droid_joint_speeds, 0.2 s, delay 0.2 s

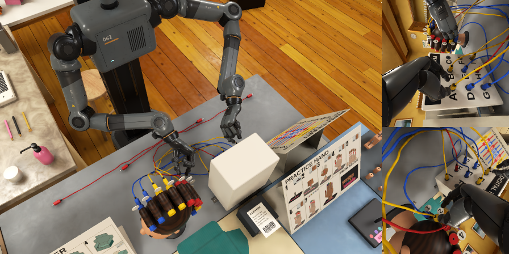R joints 25 21 -50 97 -17 -61 -35, 632 -60 155, 78 -52 -35, 38 83 -40, 8, tips 19 29 124, 25 63 125, 6 44 75, -13 41 67. L joints 36 71 -61 107 11 -8 10, 646 191 199, 74 5 -68, -25 95 -20, 5, tips 14 -31 123, 25 -62 124, 6 -45 64, -14 -43 57. Torso joints 711. Camera 1031 -274 1196, -45 29 -84, 56 83 -1

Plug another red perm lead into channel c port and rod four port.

[-0.48, -0.01, -0.04, 0.62, -0.51, -0.57, 0.37, 0.87, 0.000, 0.000, 0.000, 0.000, 0.000, 0.000, 0.000, 0.000, 0.000, 0.000, 0.000, 0.000, -0.80, 0.13, 0.75, 0.72, -0.61, -0.87, 0.63, 0.88, 0.000, 0.000, 0.000, 0.000, 0.000, 0.000, 0.000, -0.006, 0.009, 0.001, 0.006, 0.023, 0.003]
